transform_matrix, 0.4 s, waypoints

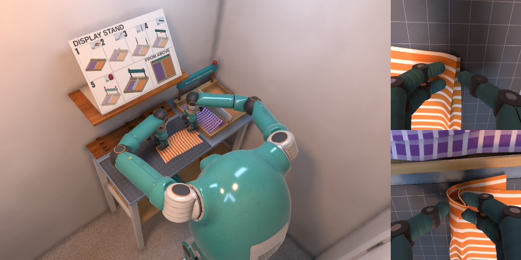R 539 -133 25, 5 0 -100, -99 -14 -5, 13, tips 0 -16 144, 12 15 146, -12 14 146. L 512 66 27, 6 1 -100, 99 14 6, 14, tips 0 11 144, 12 -21 146, -12 -20 146. Base. Camera -298 478 1270, 50 -39 -77, -53 -84 8
right matrix: 0.138 -0.989 0.053 0.539 -0.990 -0.138 0.001 -0.133 0.006 -0.053 -0.999 0.025; gripper: 0.013; thumb: 0.000 -0.016 0.144; index: 0.012 0.015 0.146; middle: -0.012 0.014 0.146
left matrix: -0.136 0.989 0.058 0.512 0.991 0.136 0.006 0.066 -0.002 0.058 -0.998 0.027; gripper: 0.014; thumb: 0.000 0.011 0.144; index: 0.012 -0.021 0.146; middle: -0.012 -0.020 0.146
base: 0.000 0.000 0.000

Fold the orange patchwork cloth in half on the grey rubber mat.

right matrix: 0.138 -0.989 0.053 0.546 -0.990 -0.139 0.002 -0.132 0.005 -0.053 -0.999 0.057; gripper: 0.031; thumb: 0.000 -0.024 0.145; index: 0.012 0.023 0.146; middle: -0.012 0.023 0.147
left matrix: -0.135 0.989 0.058 0.519 0.991 0.135 0.005 0.066 -0.003 0.059 -0.998 0.058; gripper: 0.030; thumb: 0.000 0.025 0.145; index: 0.012 -0.023 0.146; middle: -0.012 -0.023 0.147
